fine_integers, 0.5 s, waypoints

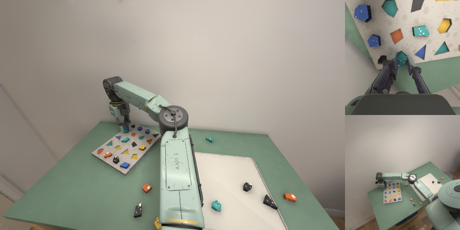R 774 343 50, 0 0 -100, -83 56 0, 23. Base. Camera 245 10 492, 84 10 -54, 11 -99 0
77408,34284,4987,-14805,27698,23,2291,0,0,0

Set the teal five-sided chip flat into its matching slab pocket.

77440,34211,4404,-14808,27696,22,1711,-45,-25,-1
